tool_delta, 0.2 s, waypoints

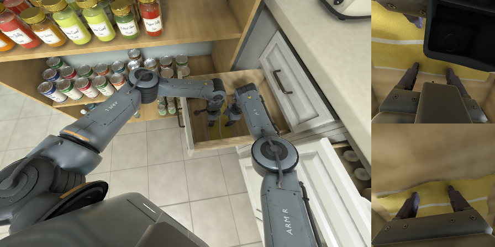R 259 717 309, -9 100 0, 2 0 -100, 72. L 156 717 307, 10 99 0, 1 0 -100, 72. Base. Head 31 69. Camera 1184, 0 93 36, 100 0 0

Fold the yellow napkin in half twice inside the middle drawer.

R499500505500500500499 L500500504500500500500 B500500500
